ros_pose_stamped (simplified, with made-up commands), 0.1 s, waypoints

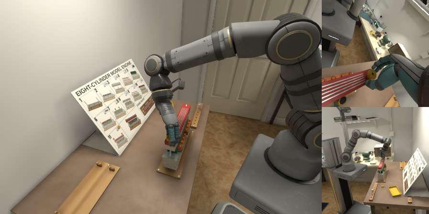R 374 233 170, 1 -1 -100, -81 58 -1, 33, tips 13 17 104, 20 62 105, 5 63 105. Base. Camera 151 532 521, 55 -63 -54, -76 -65 -1
pose: {position: {x: 0.3740, y: 0.2327, z: 0.1702}, orientation: {x: -0.458, y: 0.889, z: -0.005, w: 0.001}}
gripper: {position: 0.0333}
thumb: {thumb_x: 0.0131, thumb_y: 0.0167, thumb_z: 0.1042}
index: {index_x: 0.0201, index_y: 0.0625, index_z: 0.1053}
middle: {middle_x: 0.0054, middle_y: 0.0627, middle_z: 0.1053}
base: {forward: 0.0000, left: 0.0000, turn_left: 0.000}

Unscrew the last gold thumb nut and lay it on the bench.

pose: {position: {x: 0.3746, y: 0.2329, z: 0.1707}, orientation: {x: 0.009, y: 1.000, z: 0.001, w: 0.000}}
gripper: {position: 0.0337}
thumb: {thumb_x: 0.0129, thumb_y: 0.0165, thumb_z: 0.1041}
base: {forward: -0.0001, left: -0.0001, turn_left: 0.000}
